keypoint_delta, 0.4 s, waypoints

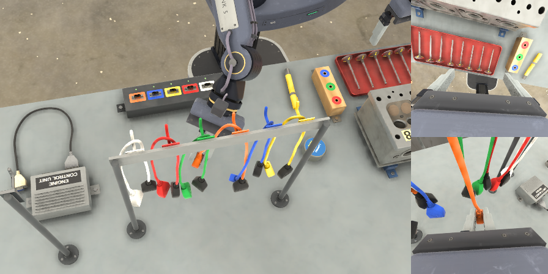R 29 819 377, -35 70 -62, -93 -17 33, 15. L 515 780 715, 0 100 0, -94 0 -35, 110. Camera 953, 5 88 47, 100 -5 0

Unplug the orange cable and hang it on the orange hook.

R500500500526505490475496508 L500500500500500500500500500
